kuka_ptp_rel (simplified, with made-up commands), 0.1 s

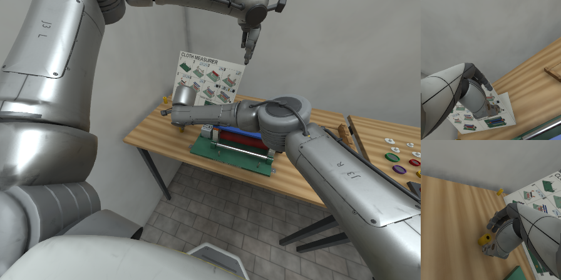R joints 95 -9 -92 60 64 -47 58, 604 372 51, 0 0 -100, 71 71 0, 39, tips 14 23 134, 25 79 135, 7 79 136, -11 44 72. L joints 116 49 -99 90 86 -63 68, 765 109 341, 0 0 -100, -100 -1 0, 24, tips 14 -23 134, 16 -79 136, 7 -47 80, -11 -43 71. Torso joints 692. Base. Camera 132 31 540, 63 24 -73, 35 -94 0

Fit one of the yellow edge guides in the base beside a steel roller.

R: PTP_REL {A1 -0.59, A2 -0.24, A3 -0.32, A4 -0.26, A5 -0.55, A6 0.28, A7 0.20}
R: GRIP(39.5)
L: GRIP(23.7)
